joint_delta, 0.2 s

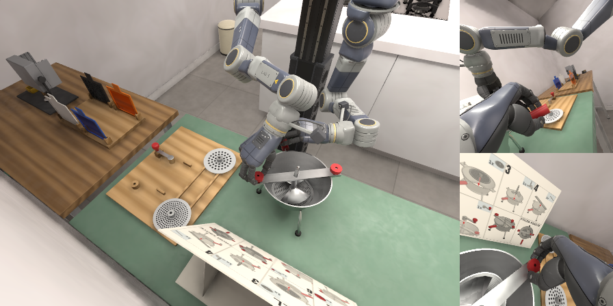R joints -33 76 -46 36 9 -91 73, 587 168 173, 0 1 -100, 95 -33 0, 22, tips 15 28 124, 24 65 125, 6 65 125, -10 41 57, -22 41 52. L joints 78 -3 -44 108 84 -96 -60, 388 137 143, 23 -71 -66, -52 49 -70, 17, tips 16 -31 124, 21 -63 125, 4 -63 125, -13 -62 122, -28 -61 109. Torso joints 654. Base. Camera 916 357 710, -49 -43 -76, -60 80 -5

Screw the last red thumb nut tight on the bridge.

R490509502478496495516485t503513497i499493498m500495498r500501499l500501499 L500498500500499500500485t501489497i499506499m500504498r501503499l500502499 B500500500
